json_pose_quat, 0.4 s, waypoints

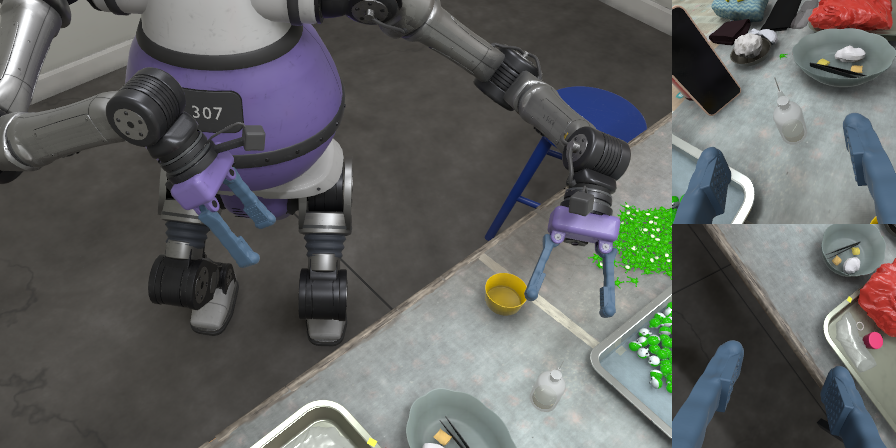R 471 141 219, 17 54 -83, 99 -9 14, 60. L 457 569 122, 85 -15 -50, -17 -99 0, 85. Camera 994 308 863, -65 -7 -76, -11 99 0
{"right": {"position": [0.471, 0.141, 0.219], "rotation": [0.144, -0.693, -0.658, -0.258], "gripper": 0.060}, "left": {"position": [0.457, 0.569, 0.122], "rotation": [0.044, 0.862, -0.074, 0.499], "gripper": 0.085}}

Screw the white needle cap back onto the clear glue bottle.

{"done": true}
